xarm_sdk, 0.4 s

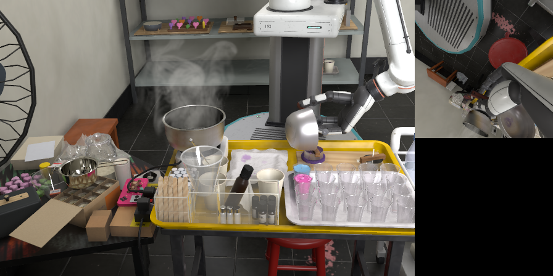R 492 126 114, 12 -99 2, -7 -3 -100, 13, tips 21 50 176, 29 84 178, 6 83 177, -18 82 172, -39 82 155. Base. Camera 1780 274 661, -84 -31 -44, -32 95 -5
arm.set_servo_cartesian([491.5, 125.8, 113.9, -88.8, -4.1, -173.3])
arm.set_gripper_position(79)
arm.move_thumb(21.2, 49.8, 176.0)
arm.move_index(29.4, 84.1, 177.9)
arm.move_middle(6.0, 83.5, 176.6)
arm.move_ring(-17.8, 81.5, 171.7)
arm.move_little(-38.6, 81.7, 154.9)
base.move(0.0, 0.0, 0.0)

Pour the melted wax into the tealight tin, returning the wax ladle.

arm.set_servo_cartesian([498.1, 111.9, 125.7, -103.6, -8.2, -172.1])
arm.set_gripper_position(0)
arm.move_thumb(22.5, 81.5, 163.7)
arm.move_index(28.6, 65.4, 171.0)
arm.move_middle(6.5, 73.0, 172.0)
arm.move_ring(-17.1, 76.2, 169.6)
arm.move_little(-38.6, 81.6, 154.9)
base.move(0.0, -0.1, 0.0)
